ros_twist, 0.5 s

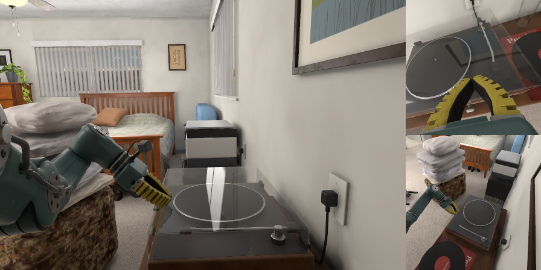R 410 -131 145, 0 -74 -68, -100 1 0, 0. Camera -190 -201 415, 98 -4 -17, -4 -100 -2

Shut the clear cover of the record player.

twist: {linear: {x: -0.003, y: 0.075, z: 0.087}, angular: {x: -0.04, y: 0.00, z: 0.00}}
gripper: {position: 0.040}
